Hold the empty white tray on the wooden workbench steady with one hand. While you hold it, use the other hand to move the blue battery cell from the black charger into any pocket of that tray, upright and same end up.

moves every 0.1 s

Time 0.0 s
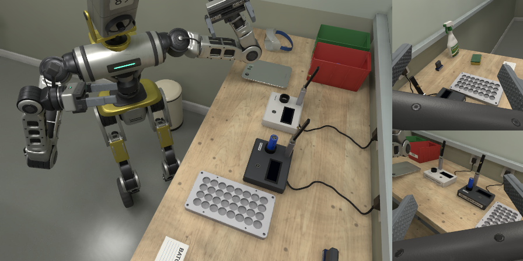C549 R444625395597507522523461411110e367690385 L527599434516510402407535489110e555655492

R500500500500500500488 L500500500500500500494
R504501494501500502500 L506500498502500501500
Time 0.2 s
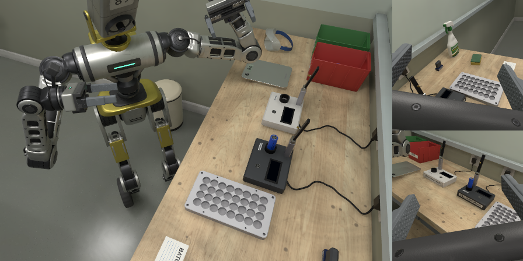C549 R444625395597507522523461411098e367690385 L527599434515510402407535489104e555655492

R509502484503500505481 L516500494505500502489
R517508477504502508500 L525506488508499505500
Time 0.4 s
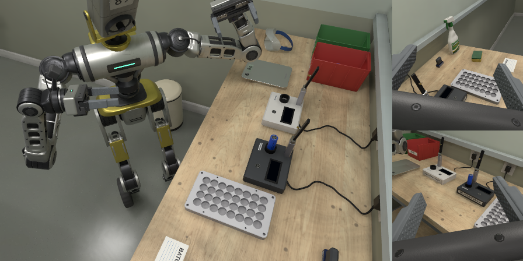C549 R447626390597511522525465410086e367688383 L532599432515515402406534491099e555655493

R525518473506504512487 L529516482511496507494
R530526474507507513500 L528525480511494509500
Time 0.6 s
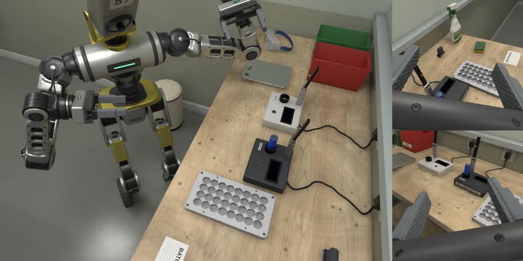C549 R453631384596520520525472407073e368685381 L538603428518525405405529490093e555655494

R531531478506509513488 L523531479510492509495
R530534483505509514500 L519535479510491509500
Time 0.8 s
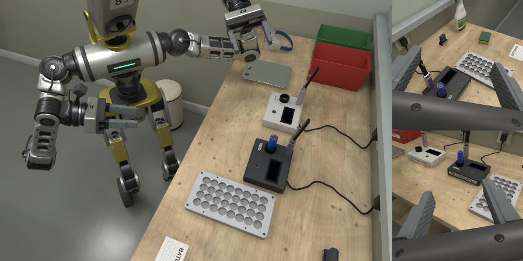C549 R460638380595529514521478405061e370684380 L543611423521534408404523486088e554657494

R530536485505509514488e514499497 L516538480509491509494
R530537485505510513500e517501499 L515540481509490509500
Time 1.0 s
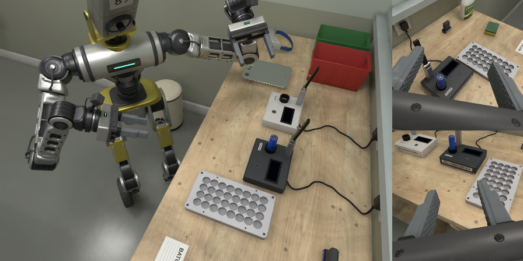C549 R466646377592538509516484403049e373683379 L546619419525542413403517481082e554659494

R530537486505511513488 L514541482509490509495
R530536486505511513500 L513542483509490508500
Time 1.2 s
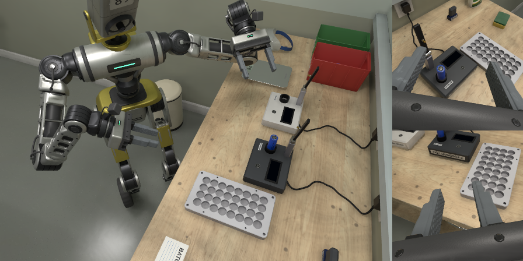C549 R473654374588547504510489401037e377683379 L550629415528550418404512474077e553661495

R531536486504511512487 L512543484509490508494
R531537485504511512500 L513543486509490509500
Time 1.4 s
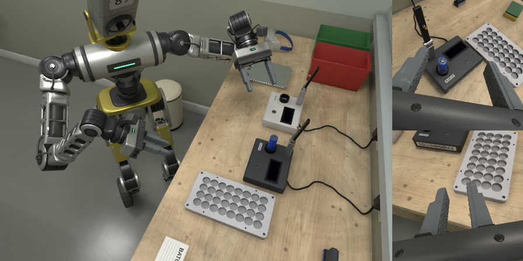C549 R480662370584555498502493400024e381683379 L552638411531557424406508467071e553663495

R530536484504511513488 L513543487509490509495
R530535484504510513500 L513544488509491508500e498506495
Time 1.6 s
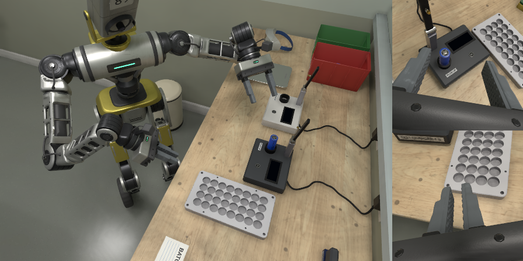C549 R487670367577563494495496400012e387682378 L555648408533564431408504461066e553663495

R529536485504510512488 L514543489510491508494
R526536486504511512500 L513541489510491508500
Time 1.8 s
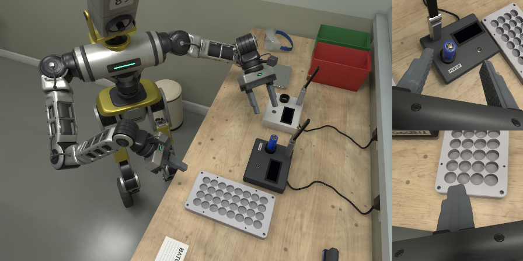C549 R493679363571570491488499401000e393680379 L558658406533572438411502455060e552665494

R522533487503510512500 L513538490509492507500
R516529491502508510500e522498506 L511532491508494506500
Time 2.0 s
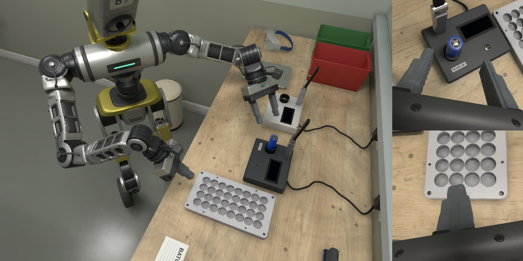C549 R497686360563577487481500402000e399679379 L561666403532577445414501450060e552666492

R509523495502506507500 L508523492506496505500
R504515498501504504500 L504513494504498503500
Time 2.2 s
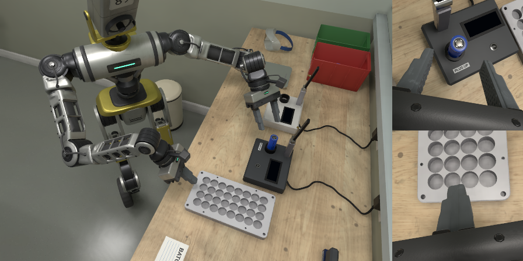C549 R499690360559580486477500403000e403679380 L563671402531581450415500448060e552667489

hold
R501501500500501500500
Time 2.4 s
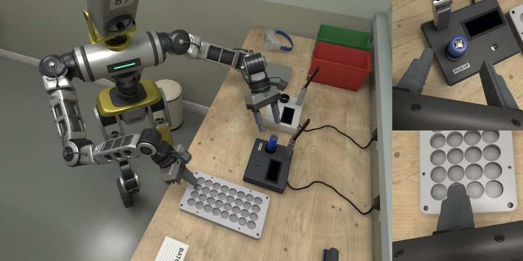C549 R499691359558580485476500403000e403679381 L563671401531581450415500447060e552667488

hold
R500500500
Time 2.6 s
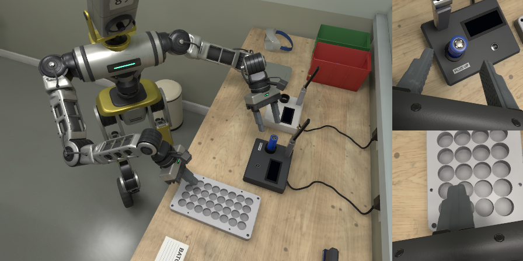C549 R499691359558580485476500403000e404679381 L563671401531581450415500447060e552667488

hold
hold
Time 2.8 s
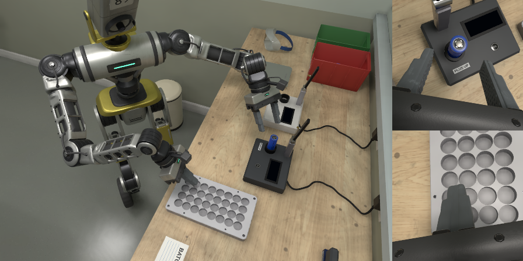C549 R499691359558580485476500403000e404679381 L563671401531581450415500447060e552667488

R496501500 L501502500500500500494
R479507498 L503508496
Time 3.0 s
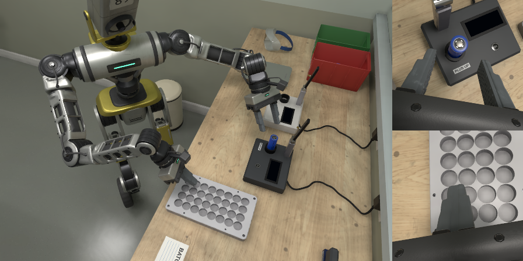C549 R497691360558580485476500403000e403679381 L563672401531581450415500447054e552667488

R462513496 L506514491500500500494
R468517496 L507519487
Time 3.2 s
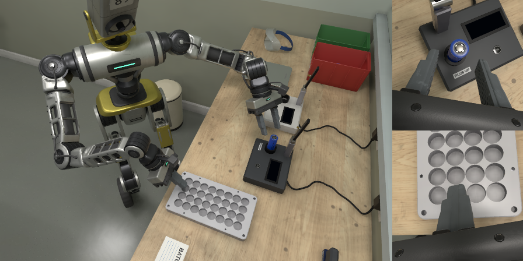C549 R488695358558580485475500403000e395682380 L565675399531581450415500447048e551669487

R484517499 L508521487500500500494
R495515500 L508520488
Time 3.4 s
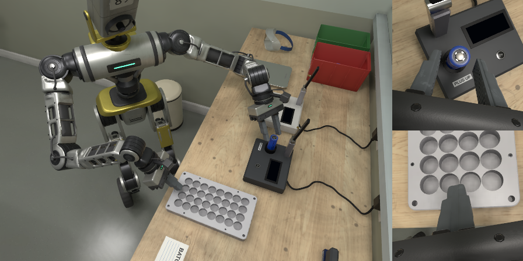C549 R486699358559580485476500403000e391685381 L567680396530581450415500447042e551671486

R498512500 L506517490500500499494
L504512492
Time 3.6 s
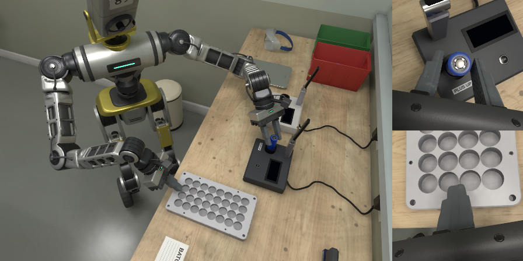C549 R486699358560579485476500403000e390686382 L568683394531581450415501448036e550672485

R499508500 L503509495
L502504497
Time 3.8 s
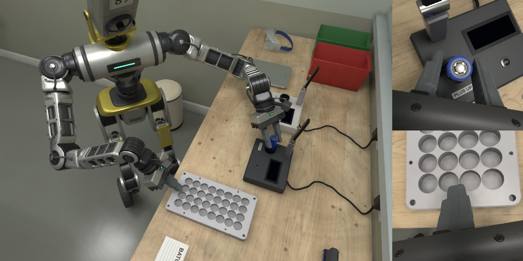C549 R486699358560579485476500403000e389686382 L568685393531581450415501447036e550673485

hold
hold
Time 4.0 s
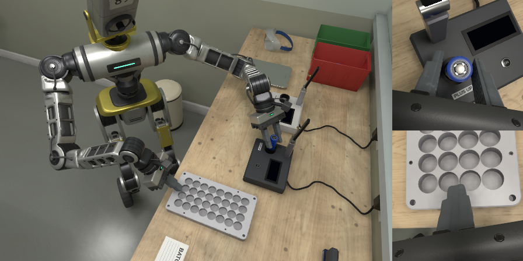C549 R486699358560579485476500403000e389686382 L568685393531581450415501447036e550673484

L500500500500500500482
hold
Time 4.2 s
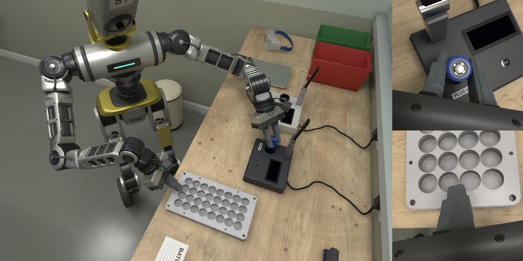C549 R486699358560579485476500403000e389686382 L568685393531581450415501448026e550673484

hold
hold
L501501499500500501492
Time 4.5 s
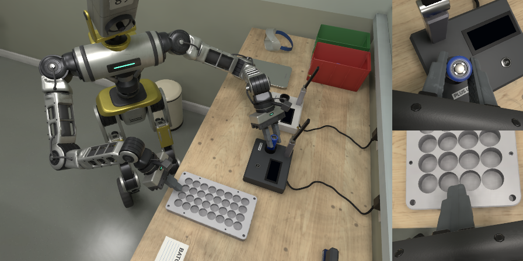C549 R486699358560579485476500403000e389686382 L568685393531581450415500447026e550673485

hold
hold
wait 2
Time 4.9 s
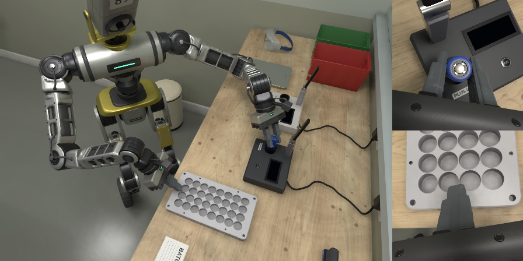C549 R486699358560579485476500403000e389686382 L568685393531581450415500447026e550673484

L500494499
L500488498
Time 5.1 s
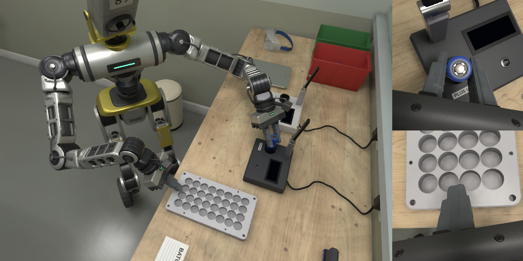C549 R486699358560579485476500403000e389686382 L568684393531581450415500447026e550673484

L497482495
L493479490501501500500
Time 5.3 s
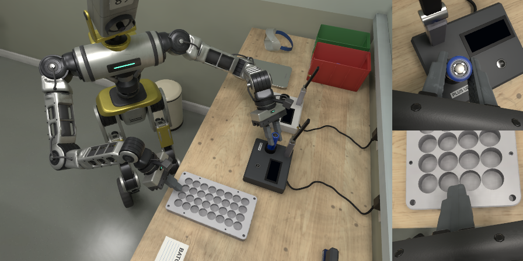C549 R486699358560579485476500403000e389686382 L568680392531581451415500447026e550672482

L484481477501505501500
L478488467503507501500
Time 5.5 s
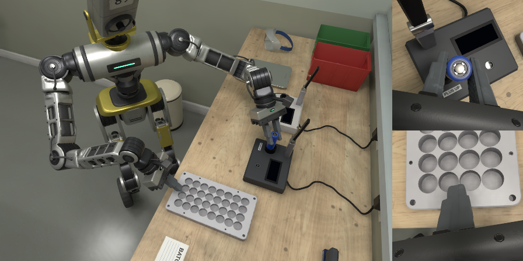C549 R486699358560579485476500403000e389686382 L565676388528582450413500450026e550671475

L473494460504508501500
L471497457504509501500e486498451
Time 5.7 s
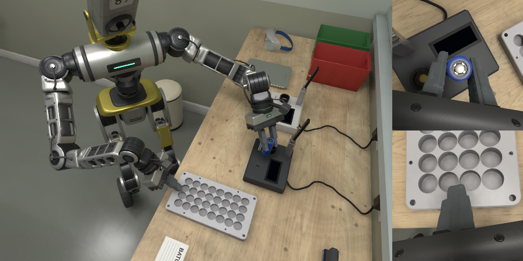C549 R486699358560579485476500403000e389686382 L559675379525584452410501456026e548670465

L470500456504509502500
L469503456504509502500
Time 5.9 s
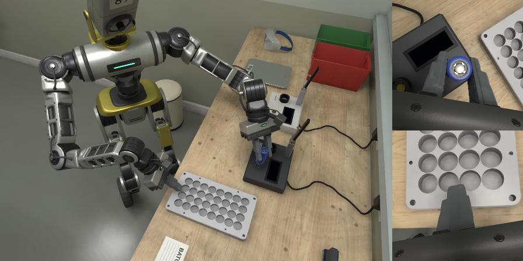C549 R486699358560579485476500403000e389686382 L552674370520586453408501462026e544669454

L469506456504509501500
L470509457504509501500
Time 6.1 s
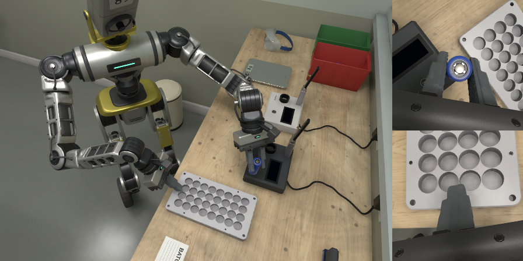C549 R486699358560579485476500403000e389686382 L545676360516588455405501469026e540667445

L471513458504509502500
L473517460504509502500
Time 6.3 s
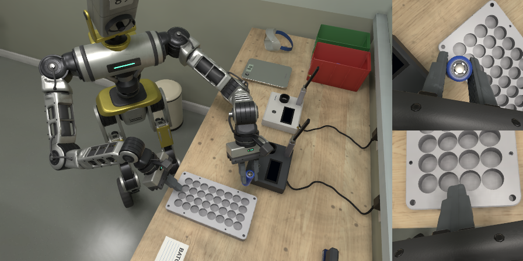C549 R486699358560579485476500403000e389686382 L538678351512590457403501475026e535665437

L478520467503507501500
L484522477502506501500
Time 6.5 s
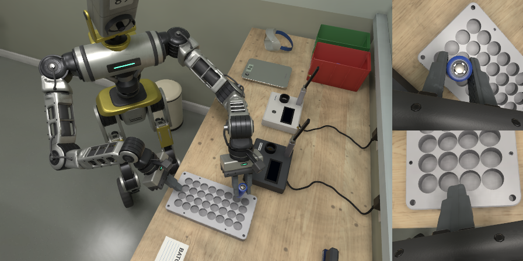C549 R486699358560579485476500403000e389686382 L533683343509591459402501481026e530663431

L491520487
L497515494500501501500
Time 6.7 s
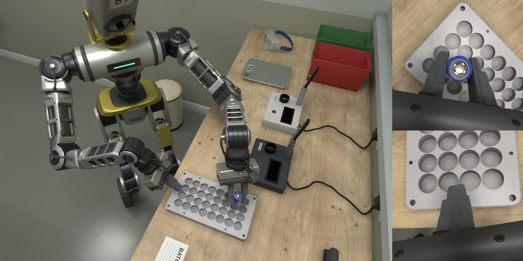C549 R486699358560579485476500403000e389686382 L530687340507591460401501484026e528663429

L500508498
hold
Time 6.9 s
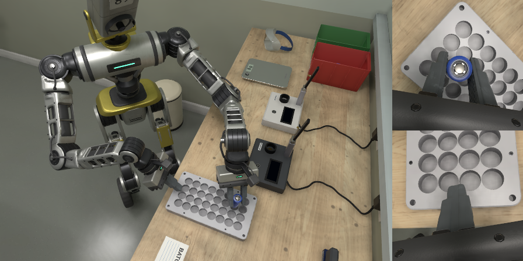C549 R486699358560579485476500403000e389686382 L530689340506591460401500484026e527664429

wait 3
L501501500
hold
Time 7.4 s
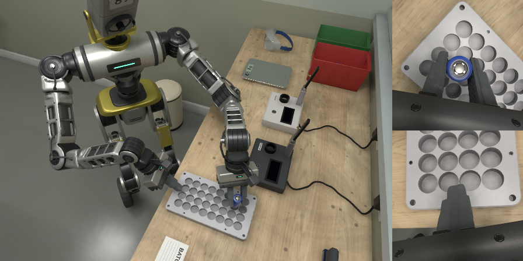C549 R486699358560579485476500403000e389686382 L530689340506591460401500484026e527664429

L501501499
hold
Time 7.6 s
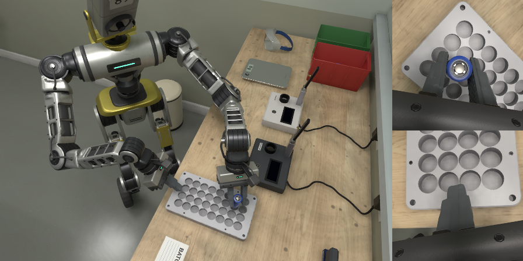C549 R486699358560579485476500403000e389686382 L531689340506591460401500484026e527664429

hold
hold
L500504499
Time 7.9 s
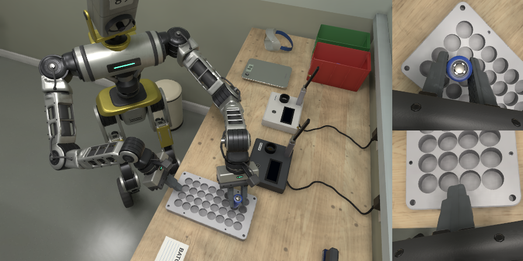C549 R486699358560579485476500403000e389686382 L531689340506591460401500484026e527664429

L500507499
L500507499
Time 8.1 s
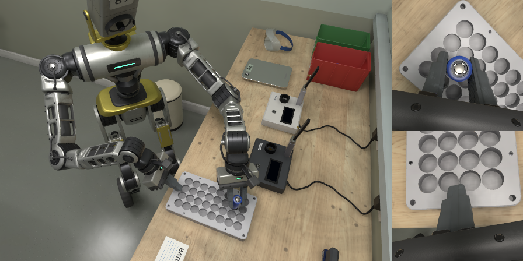C549 R486699358560579485476500403000e389686382 L531691340506591460401500484026e527665429

L500504498
L500503498499500500500
